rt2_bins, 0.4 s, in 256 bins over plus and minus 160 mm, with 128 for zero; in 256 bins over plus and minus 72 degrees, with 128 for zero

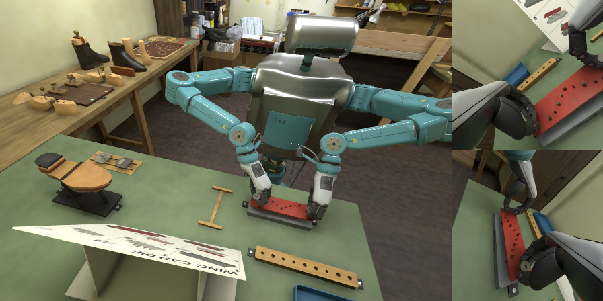R 507 -81 915, -1 0 -100, 71 70 -1, 18, tips 15 31 124, 24 62 125, 6 65 125. L 510 97 915, 0 0 -100, -100 -8 0, 18, tips 16 -30 124, 23 -64 125, 6 -61 124. Base. Camera 939 -108 1478, -73 -15 -66, -25 97 6

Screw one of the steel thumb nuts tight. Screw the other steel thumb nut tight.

0 129 129 128 128 127 62 247 129 128 128 128 128 128 128 127 128 127 128 128 128 129 62 247 128 129 128 128 128 128 128 128 128 128 128 128
